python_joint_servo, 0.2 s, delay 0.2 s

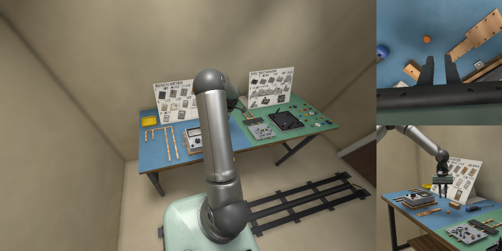R joints -2 44 -42 98 36 52 72, 518 -249 101, 0 0 -100, -80 60 0, 18. Torso joints 518. Base. Head -14 48. Camera 9 131 727, 64 -16 -75, -24 -97 0
arm.servo_j([-0.040, 0.773, -0.736, 1.711, 0.634, 0.914, 1.262])
arm.gripper.move(0.018)
torso.move(0.518)
base.move(0.000, 0.000, 0.000)
head.move(-0.245, 0.845)

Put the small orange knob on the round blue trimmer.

arm.servo_j([0.072, 0.872, -0.654, 1.624, 0.655, 0.876, 1.104])
